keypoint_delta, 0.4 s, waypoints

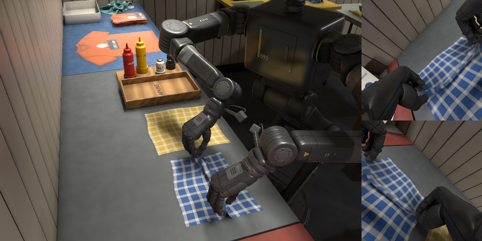R 50 647 743, -2 100 -1, -89 -2 -46, 0, tips 16 34 124, 20 49 125, 3 46 125, -12 47 121, -28 49 109. L 113 639 545, -1 100 0, 100 1 9, 11, tips 15 -32 124, 22 -56 126, 3 -60 127, -14 -62 124, -30 -63 111. Base. Camera 688, 0 57 82, 100 0 0

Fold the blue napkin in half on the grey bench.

R501521500503501503495501499t501511497i500491496m501496498r500500500l500500500 L502505500540501504463501495t500517501i499477499m500481498r501483497l503481498 B500500500
